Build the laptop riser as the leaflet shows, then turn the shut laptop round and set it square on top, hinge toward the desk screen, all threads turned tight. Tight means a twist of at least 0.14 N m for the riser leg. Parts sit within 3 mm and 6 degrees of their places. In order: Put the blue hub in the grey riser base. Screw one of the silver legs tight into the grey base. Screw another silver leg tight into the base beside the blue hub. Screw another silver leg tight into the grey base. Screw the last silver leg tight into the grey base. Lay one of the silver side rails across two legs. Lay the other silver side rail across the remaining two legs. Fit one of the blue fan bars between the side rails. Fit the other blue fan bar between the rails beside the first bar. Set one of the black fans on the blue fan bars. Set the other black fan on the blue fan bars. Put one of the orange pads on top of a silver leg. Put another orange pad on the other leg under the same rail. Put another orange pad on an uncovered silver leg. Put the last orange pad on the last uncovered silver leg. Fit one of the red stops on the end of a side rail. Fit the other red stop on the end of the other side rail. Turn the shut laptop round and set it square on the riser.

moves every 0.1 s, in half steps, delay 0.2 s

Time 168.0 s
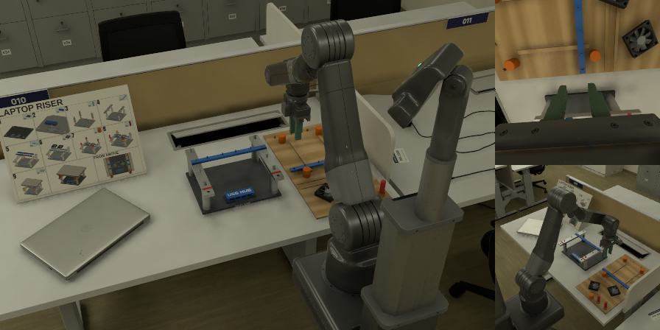C538 R529772633499600500532500405031e540657560

R563522512
R560522511
R556520510
R548518507
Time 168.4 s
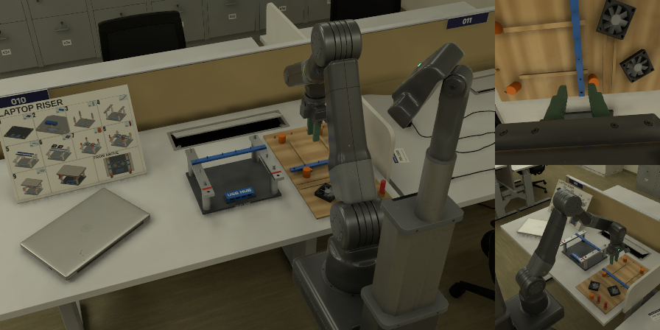C538 R546777636500600500532500405031e546659565

R529510503
hold
hold
hold
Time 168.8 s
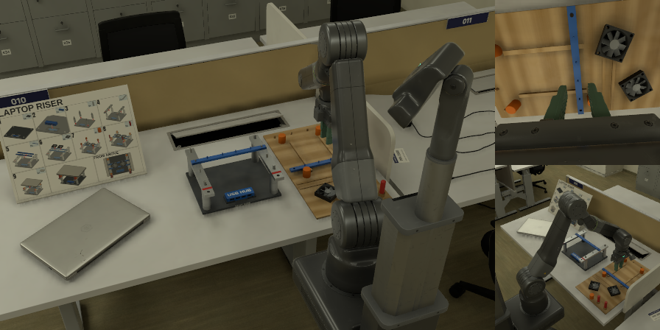C538 R555781638500600500532500405031e550661568

hold
hold
R497500499
R497500497
hold
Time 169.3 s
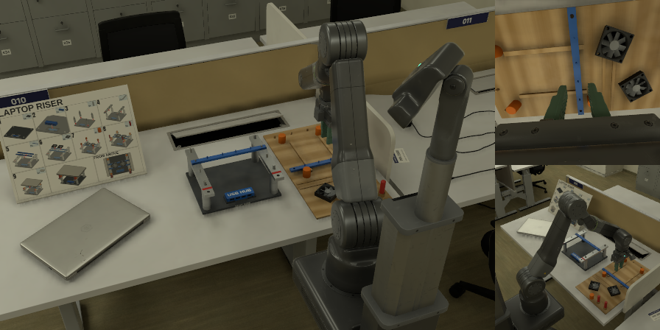C538 R555781638500600500532500405031e550661568

R499498498
hold
R499498498
R499512498
R499538498
